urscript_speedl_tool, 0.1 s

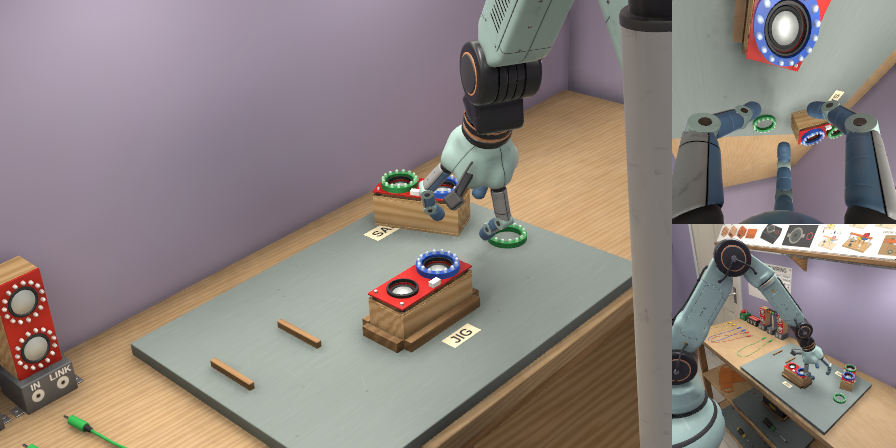R 121 649 1198, -12 91 39, -52 -39 76, 60, tips 0 -38 147, 33 19 147, -33 19 147. Base. Camera 1628, -4 48 88, 100 8 0

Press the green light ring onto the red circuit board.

speedl(in_tool([-0.168, 0.030, 0.112, 0.34, 0.12, -0.21]), a=5)
rq_move(147)
set_thumb([0.000, 0.000, 0.000])
set_index([0.000, 0.000, 0.000])
set_middle([0.000, 0.000, 0.000])
set_base([0.000, 0.000, 0.00])
